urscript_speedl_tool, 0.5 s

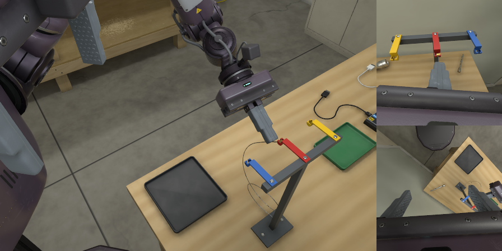R -104 162 172, 0 100 0, 19 0 98, 110. L 146 459 362, 43 44 -79, -89 9 -44, 0. Camera 751, -2 76 65, 100 3 0

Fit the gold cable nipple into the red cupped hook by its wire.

speedl(in_tool([0.000, 0.000, 0.000, 0.00, 0.00, 0.00]), a=5) # right
rq_move(0) # right
speedl(in_tool([0.000, -0.001, 0.000, 0.01, 0.00, 0.01]), a=5) # left
rq_move(209) # left
